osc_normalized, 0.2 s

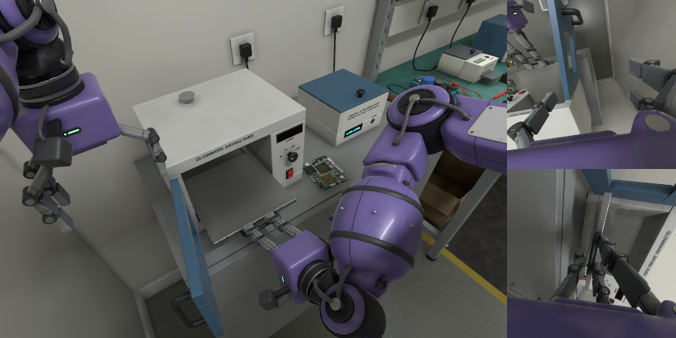R 549 90 89, 94 1 -34, 34 -3 94, 16. L 607 298 294, 0 0 -100, 0 100 0, 128. Camera 254 243 591, 64 -32 -69, -51 -86 -8

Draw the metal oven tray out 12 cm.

[-0.003, -0.002, 0.004, -0.001, 0.036, 0.003, 0.12, 0.000, 0.000, 0.000, 0.000, 0.000, 0.000, -1.00]
